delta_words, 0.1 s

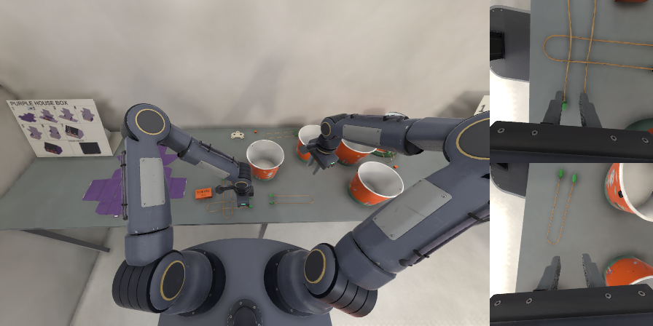R 276 586 393, 0 100 0, -37 0 93, 34. L -11 729 309, 0 100 0, -9 0 100, 25. Base. Head 0 54. Camera 778, 0 81 58, 100 0 0

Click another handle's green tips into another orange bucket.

R left 7 away 2 close 9 L right 23 near 3 B500500500 E500500
